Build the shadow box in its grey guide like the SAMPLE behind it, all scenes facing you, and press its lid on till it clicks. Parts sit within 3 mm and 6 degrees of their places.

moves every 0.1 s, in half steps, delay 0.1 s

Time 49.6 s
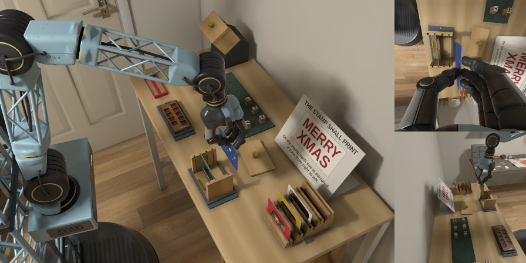C549 R509733448515599506590483540000t500488675i530509678m500509678r470509678e388631441

R482516507
R494512503
hold
hold
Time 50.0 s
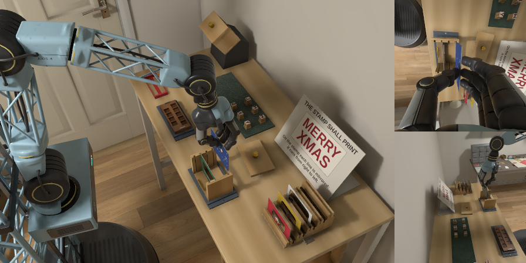C549 R504736450515599507590484540000t500488675i530509678m500509678r470509678e385630440

hold
R499506499501500499500
R496512499501500496500
R496514499
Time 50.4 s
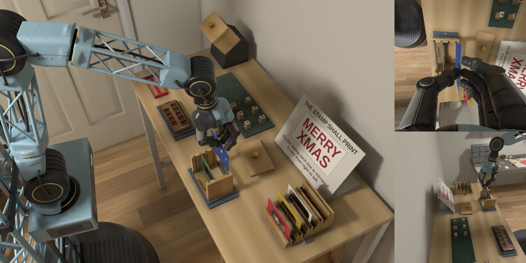C549 R504737450515599507590483540000t500488675i530509678m500509678r470509678e385630440

R497516500
R500518500
R501522499
R499528499
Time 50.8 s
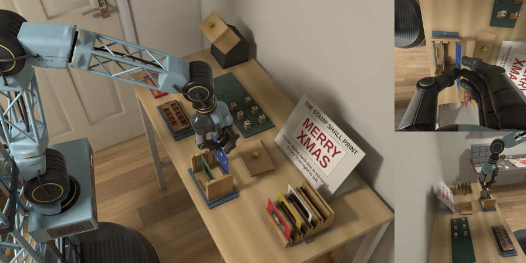C549 R504741450516598507590482540000t500488675i530509678m500509678r470509678e385630440

R500540500
R500556500
R500566500
R500566500
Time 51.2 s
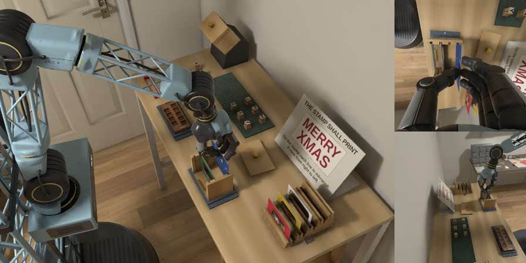C549 R504751450516598507590483540000t500488675i530509678m500509678r470509678e389631441

R500556500t500505498i500498499m500498499r500497499
R499538499t500502500i500499500m500499500r500499500
R499524499t500499500i500501500m500501500r500501500
R500510500
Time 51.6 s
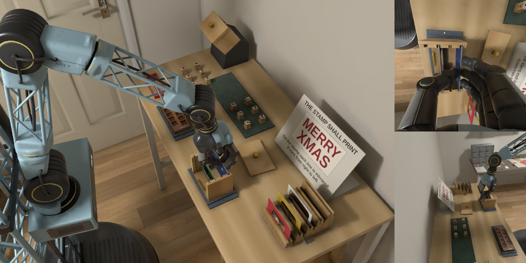C549 R504761450516598507590483540000t500487676i530510678m500510678r470510678e394632443

R499506501i500501500m500501500r500501500
Rt500499500i500501500m500501500r500501500
Rt500498500i500502500m500502500r500502500
R500496500
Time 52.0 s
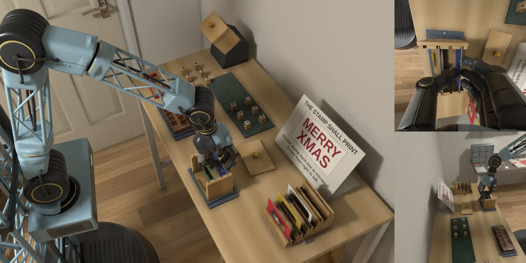C549 R504762450516598507590482540002t500486676i530511678m500511678r470511678e395632443

R500494500i500502500m500502500r500502500
hold
hold
hold
R500494500
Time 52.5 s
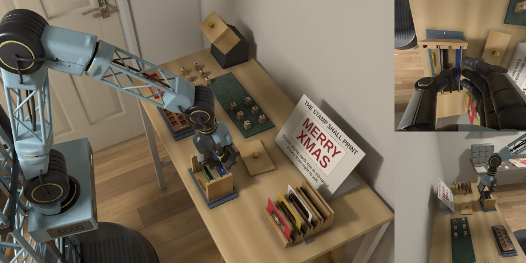C549 R504762450516598507590482540005t500485676i530513678m500513678r470513678e395632443

R500488500
R500480500
R503476497t500498500i500502500m500502500r500502500
R513468490503500497500
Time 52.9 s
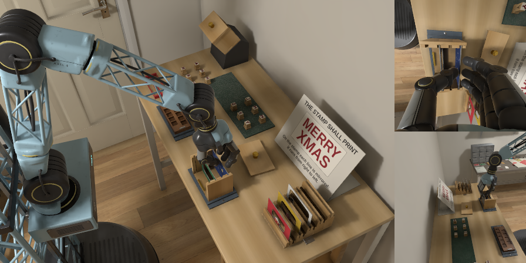C549 R504759450516598507590482540005t500485676i530513678m500513678r470513678e393632442

R524464482504500493500
R543466466504500490500
R562470455504500490500
R579476444506500489500e541510504
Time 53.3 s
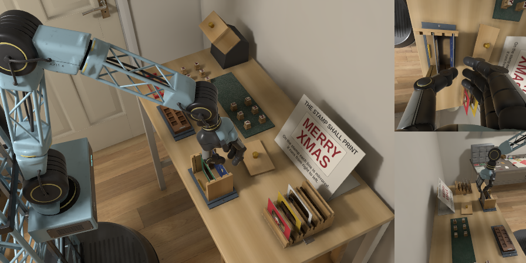C549 R510752445521597510589477540009t500483676i530515678m500515678r470515678e392631441

R585480438507500487500
R587484437506500486500
R588486435506500486500
R588490435507500484500
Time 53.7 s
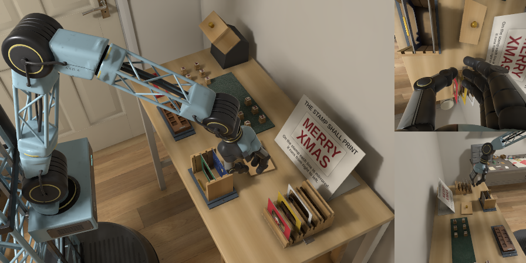C549 R528747432529595514586468539009t500483676i530515678m500515678r470515678e402634441

R588492435506500483500
R589496434506500483500
R587498437506500486500
R578504442507502487500
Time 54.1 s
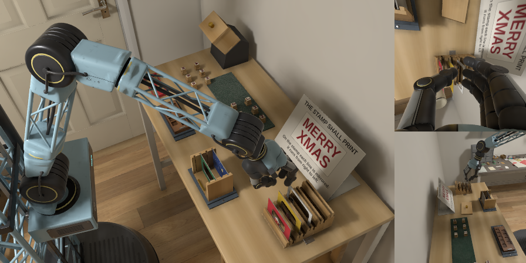C549 R547746419538591518582458538009t500483676i530515678m500515678r470515678e415639437

R565506452504502487500
R548512466503500489500
R530516479503500492500
R514514489
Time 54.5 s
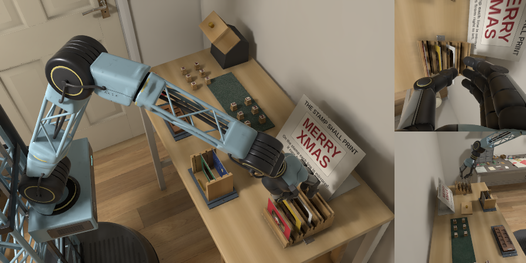C549 R559747410545587520579451536009t500483676i530515678m500515678r470515678e426644432

R506510497
hold
hold
hold
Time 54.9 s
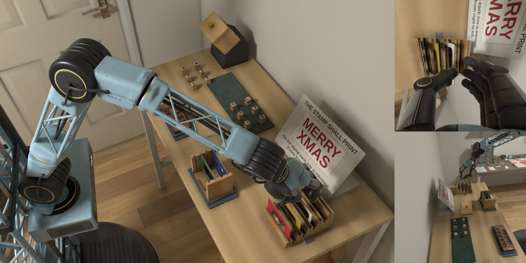C549 R561749409546587521579450536009t500483676i530515678m500515678r470515678e428645430

hold
R501508501496500510500
R503514500491500520500
R506522503487500527500
R504524501487500527500
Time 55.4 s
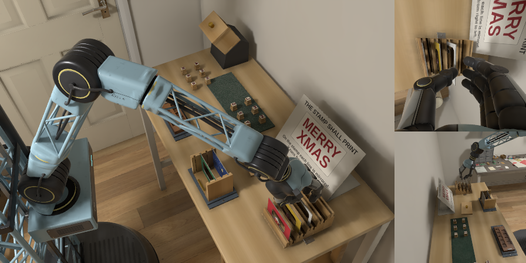C549 R561751409540590518582456537009t500483676i530515678m500515678r470515678e431647432

R501524501490500518500
R501520501496500510500
R499514499
R500510497t500502500i500498500m500498500r500497500
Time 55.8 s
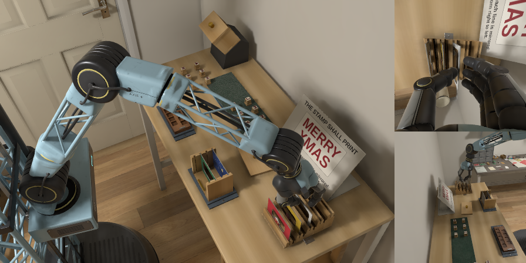C549 R561756409527595513587470539009t500483676i530515678m500515678r470515678e438652436

R500508500t500505500i500495500m500495500r500494500
Ri500495500m500495500
R500502500t500505500i500495500m500495500r500494500
Rt500505500i500495500m500495500
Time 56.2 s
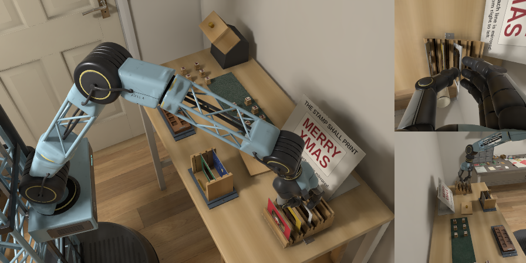C549 R561757409527595513587470539002t500486676i530512678m500512678r470511679e439652436

Rt500502499i500499499m500499499r500498499
Rt500504498i500498499m500498499r500497498
R500500500499500501500t500507496i500497498m500497498r500496497
R501494501494500511500
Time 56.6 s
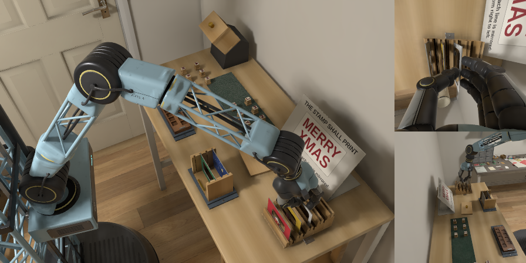C549 R561757409527595513587470539000t500487676i530510678m500510678r470509679e439652435

R504484501490500521500t500508497i500496498m500496498r500495498
R506476503490500518500t500507497
R503464503494500511500
R496452501
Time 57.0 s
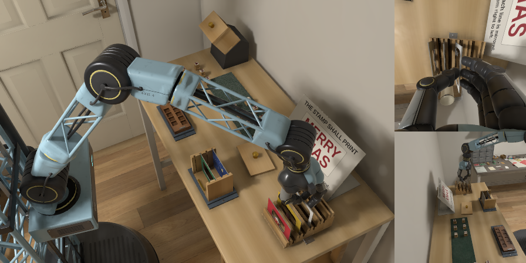C549 R561754409516598507590482541000t500488675i530509678m500509678r470509678e443655438

R493446501
R479436510e472478511
R463428520
R440432531
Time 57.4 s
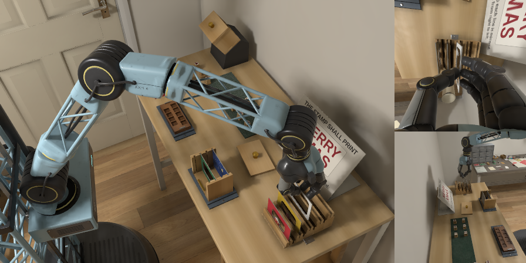C549 R558742410515599507590483541000t500488675i530509678m500509678r470509678e440653439

R425446535
R414460541499500501500
R409472542
R406484542
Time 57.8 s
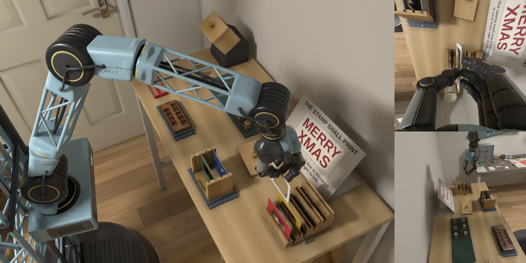C549 R542731418516599506590483541000t500488675i530509678m500509678r470509678e424643442

R405490543
R405494546
R404498545
R405502543
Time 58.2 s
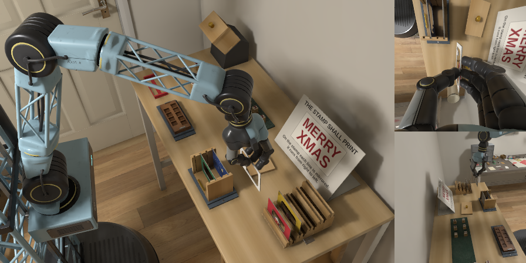C549 R523729427516599506590483540000t500488675i530509678m500509678r470509678e404634442

R406504545
R406508545
R409512542
R418514536
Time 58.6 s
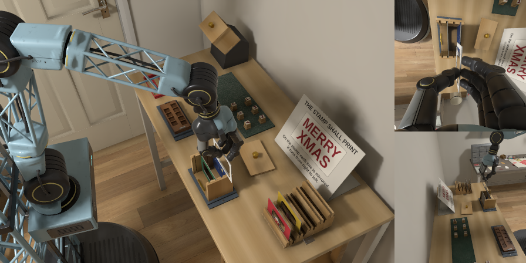C549 R503731437515599506590483540000t500488675i530509678m500509678r470509678e384630438

R431516532
R452518522
R469518514
R486516508
